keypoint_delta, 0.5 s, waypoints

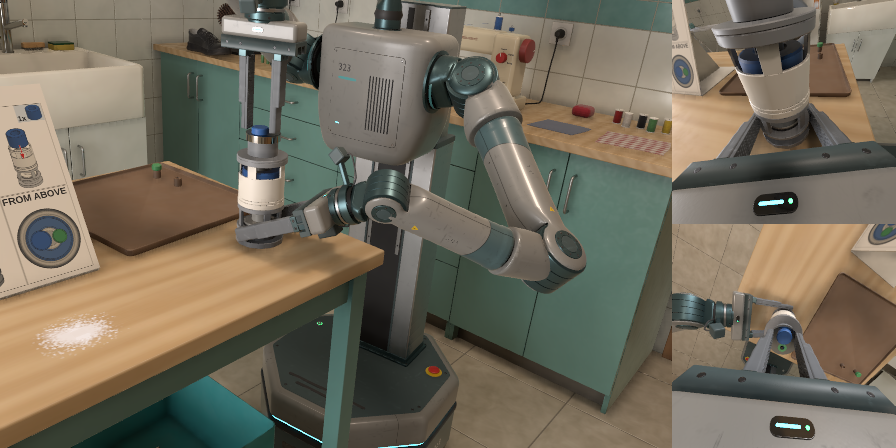R -105 255 1026, 0 100 0, -94 0 33, 39. L -108 447 1040, -84 41 35, 38 0 92, 83. Base. Camera 473, 3 38 92, 100 -8 0

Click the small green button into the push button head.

R456495574505499498497500501 L500500500496500491504500509 B500500500
